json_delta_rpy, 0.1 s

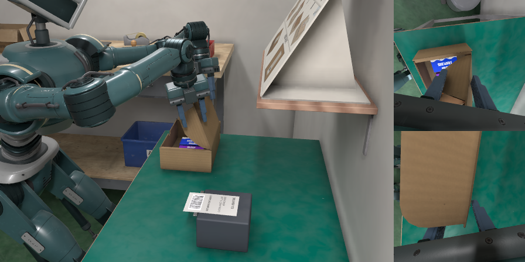R 479 -58 158, 15 21 -97, 92 33 21, 47. L 481 150 158, 16 -21 -96, 92 -33 22, 46. Base. Camera 647 -1086 568, -14 91 -39, 99 15 -1

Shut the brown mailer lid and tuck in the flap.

{"right": {"position": {"x": -6.3, "y": 0.0, "z": -5.7}, "rotation": {"roll": -0.4, "pitch": -0.8, "yaw": 0.0}}, "left": {"position": {"x": -5.5, "y": 0.3, "z": -5.3}, "rotation": {"roll": 0.1, "pitch": -0.6, "yaw": -0.2}}}
